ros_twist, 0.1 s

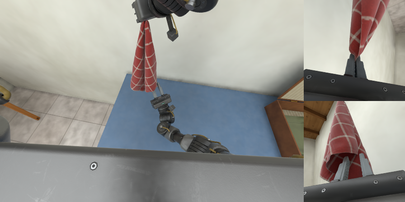R 535 5 301, 64 38 67, 51 -86 0, 27. L 585 58 633, 70 43 -57, -53 85 -1, 2. Base. Head 3 60. Camera 117 3 854, 50 3 -87, 5 -100 0

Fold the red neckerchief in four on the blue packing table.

right_twist: {linear: {x: 0.024, y: 0.006, z: 0.058}, angular: {x: 0.00, y: 0.00, z: 0.00}}
right_gripper: {position: 0.027}
left_twist: {linear: {x: 0.000, y: 0.000, z: 0.000}, angular: {x: 0.00, y: 0.00, z: 0.00}}
left_gripper: {position: 0.000}
cmd_vel: {linear: {x: 0.000, y: 0.000}, angular: {z: 0.00}}
head: {pan: 0.00, tilt: 0.00}
